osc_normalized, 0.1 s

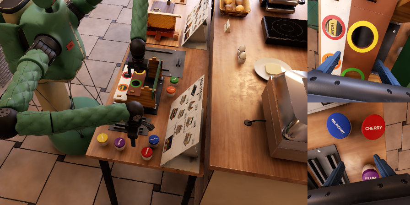R 671 -545 74, 0 0 -100, 0 -100 0, 75. L 606 -164 132, -1 1 -100, 100 0 -1, 91. Base. Camera 863 -1237 1150, -10 65 -75, 98 17 2

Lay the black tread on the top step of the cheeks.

[0.000, 0.000, 0.000, 0.000, 0.000, 0.000, -0.37, -0.012, 0.035, 0.082, -0.009, -0.008, -0.094, -0.73, 0.000, 0.000, 0.000]
